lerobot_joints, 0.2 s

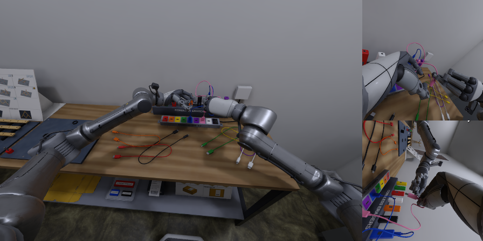R joints 32 44 -37 129 28 -33 -33, 639 -71 213, 90 26 -34, -15 94 31, 0, tips 17 44 135, 19 55 135, 7 49 68, -11 47 60. L joints 47 43 -42 110 81 -34 65, 642 -16 197, -29 -89 -34, -95 31 0, 14, tips 16 -30 122, 18 -73 124, 7 -47 80, -11 -44 71. Torso joints 651. Base. Head 4 42. Camera 139 6 556, 74 5 -67, 7 -100 0
{"right_j1.pos": 31.6, "right_j2.pos": 44.2, "right_j3.pos": -36.7, "right_j4.pos": 129.2, "right_j5.pos": 27.9, "right_j6.pos": -32.6, "right_j7.pos": -32.8, "right_grip.pos": 0, "right_thumb_x.pos": 17.4, "right_thumb_y.pos": 44.3, "right_thumb_z.pos": 135.2, "right_index_x.pos": 19.0, "right_index_y.pos": 54.6, "right_index_z.pos": 135.5, "right_middle_x.pos": 6.7, "right_middle_y.pos": 48.6, "right_middle_z.pos": 67.7, "right_ring_x.pos": -10.7, "right_ring_y.pos": 47.0, "right_ring_z.pos": 60.2, "left_j1.pos": 47.4, "left_j2.pos": 43.3, "left_j3.pos": -41.5, "left_j4.pos": 110.0, "left_j5.pos": 80.6, "left_j6.pos": -34.4, "left_j7.pos": 64.5, "left_grip.pos": 13, "left_thumb_x.pos": 16.3, "left_thumb_y.pos": -29.7, "left_thumb_z.pos": 122.2, "left_index_x.pos": 17.5, "left_index_y.pos": -72.5, "left_index_z.pos": 123.8, "left_middle_x.pos": 6.6, "left_middle_y.pos": -46.9, "left_middle_z.pos": 79.8, "left_ring_x.pos": -10.9, "left_ring_y.pos": -43.6, "left_ring_z.pos": 71.5, "t1.pos": 651.0, "forward.pos": 0.0, "left.pos": 0.0, "turn_left.pos": 0.0, "pan.pos": 4.2, "tilt.pos": 42.2}

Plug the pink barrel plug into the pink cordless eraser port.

{"right_j1.pos": 31.6, "right_j2.pos": 44.2, "right_j3.pos": -36.6, "right_j4.pos": 129.2, "right_j5.pos": 27.9, "right_j6.pos": -32.5, "right_j7.pos": -32.8, "right_grip.pos": 0, "right_thumb_x.pos": 20.4, "right_thumb_y.pos": 65.5, "right_thumb_z.pos": 127.3, "right_index_x.pos": 21.4, "right_index_y.pos": 35.6, "right_index_z.pos": 127.7, "right_middle_x.pos": 6.7, "right_middle_y.pos": 47.7, "right_middle_z.pos": 68.3, "right_ring_x.pos": -10.7, "right_ring_y.pos": 47.0, "right_ring_z.pos": 60.2, "left_j1.pos": 46.9, "left_j2.pos": 41.5, "left_j3.pos": -41.7, "left_j4.pos": 108.7, "left_j5.pos": 82.6, "left_j6.pos": -34.4, "left_j7.pos": 67.0, "left_grip.pos": 13, "left_thumb_x.pos": 15.8, "left_thumb_y.pos": -29.1, "left_thumb_z.pos": 122.1, "left_index_x.pos": 17.4, "left_index_y.pos": -72.1, "left_index_z.pos": 123.7, "left_middle_x.pos": 6.6, "left_middle_y.pos": -46.9, "left_middle_z.pos": 79.2, "left_ring_x.pos": -10.9, "left_ring_y.pos": -43.6, "left_ring_z.pos": 71.6, "t1.pos": 651.0, "forward.pos": 0.0, "left.pos": -0.1, "turn_left.pos": 0.0, "pan.pos": 4.2, "tilt.pos": 42.2}
